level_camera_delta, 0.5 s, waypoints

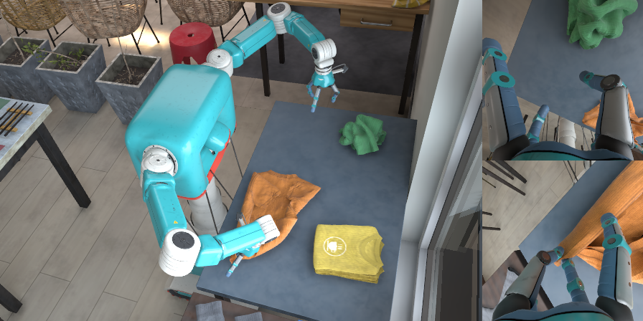R -169 1310 777, -51 84 18, 80 54 -26, 0, tips 0 -6 125, 75 0 122, 0 5 128, -85 0 117. L 181 1169 1351, 0 100 0, 87 0 -49, 70, tips 0 42 123, 96 0 109, 0 -42 123, -96 0 109. Base. Camera 1369, -9 74 67, 99 12 0

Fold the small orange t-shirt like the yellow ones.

R513519496501500504500t500535468i500500500m500449448r500500500 L500500500500500500499t500501500i499500501m500500500r501500501 B500500500
